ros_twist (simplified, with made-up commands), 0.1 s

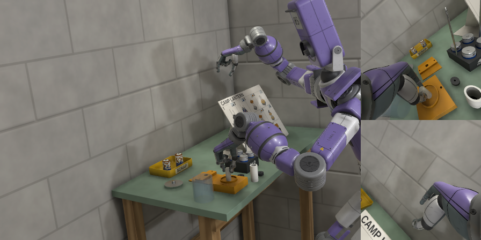R 465 -394 381, 32 -11 -94, 89 -30 34, 28, tips 16 17 124, 15 77 126, 6 44 74, -10 40 66. L 513 84 76, 0 0 -100, -81 58 0, 6, tips 15 -32 124, 16 -63 126, 7 -44 67, -10 -41 58. Base. Camera 588 1597 643, 5 -97 -23, -99 -3 -11

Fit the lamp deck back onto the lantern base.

right_twist: {linear: {x: 0.000, y: 0.000, z: 0.000}, angular: {x: 0.00, y: 0.00, z: 0.00}}
right_gripper: {position: 0.028}
right_thumb: {thumb_x: 0.000, thumb_y: 0.000, thumb_z: 0.000}
right_index: {index_x: 0.000, index_y: 0.000, index_z: 0.000}
right_middle: {middle_x: 0.000, middle_y: 0.000, middle_z: 0.000}
right_ring: {ring_x: 0.000, ring_y: 0.000, ring_z: 0.000}
left_twist: {linear: {x: 0.000, y: 0.000, z: 0.121}, angular: {x: 0.00, y: 0.00, z: 0.00}}
left_gripper: {position: 0.000}
left_thumb: {thumb_x: 0.000, thumb_y: 0.000, thumb_z: 0.000}
left_index: {index_x: 0.000, index_y: 0.000, index_z: 0.000}
left_middle: {middle_x: 0.000, middle_y: 0.000, middle_z: 0.000}
left_ring: {ring_x: 0.000, ring_y: 0.000, ring_z: 0.000}
cmd_vel: {linear: {x: 0.000, y: 0.000}, angular: {z: 0.00}}
